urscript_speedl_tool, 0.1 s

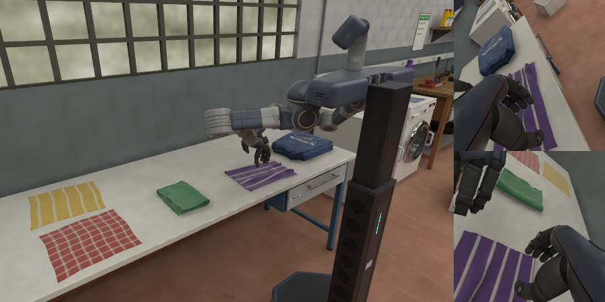R 141 648 1514, -2 100 -1, -93 -2 -36, 47, tips 15 17 124, 21 78 126, 4 80 125, -12 79 122, -27 80 109. L 169 643 1341, 2 100 2, -72 3 -69, 44, tips 15 -17 124, 21 -76 125, 4 -76 125, -12 -77 122, -28 -78 109. Base. Camera 1611, 0 40 92, 100 0 0

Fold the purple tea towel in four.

speedl(in_tool([-0.010, 0.144, -0.002, 0.00, 0.00, -0.61]), a=5) # right
rq_move(137) # right
set_thumb([0.000, 0.000, 0.000]) # right
set_index([0.000, 0.000, 0.000]) # right
set_middle([0.000, 0.000, 0.000]) # right
set_ring([0.000, 0.000, 0.000]) # right
set_little([0.000, 0.000, 0.000]) # right
speedl(in_tool([0.030, -0.046, 0.002, 0.01, 0.02, 0.57]), a=5) # left
rq_move(137) # left
set_thumb([0.000, 0.000, 0.000]) # left
set_index([0.000, 0.000, 0.000]) # left
set_middle([0.000, 0.000, 0.000]) # left
set_ring([0.000, 0.000, 0.000]) # left
set_little([0.000, 0.000, 0.000]) # left
set_base([0.000, 0.000, 0.00])
